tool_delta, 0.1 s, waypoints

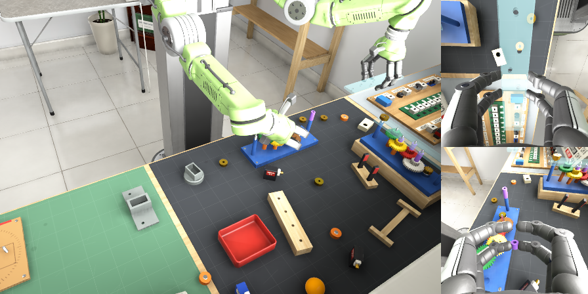R 236 579 685, 61 60 53, 66 0 -76, 5, tips 19 -10 131, 18 10 130, -18 12 131, -18 -12 131. L 539 539 914, -1 100 0, -49 0 87, 38, tips 19 26 146, 18 -27 146, -18 -27 146, -18 26 145. Base. Camera 688, 4 69 73, 100 -6 0

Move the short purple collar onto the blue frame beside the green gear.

R495480476479529512499t500500499i500500500m500494497r500508496 L500500500500500500485t500478492i500535485m500535485r500467486 B500501500
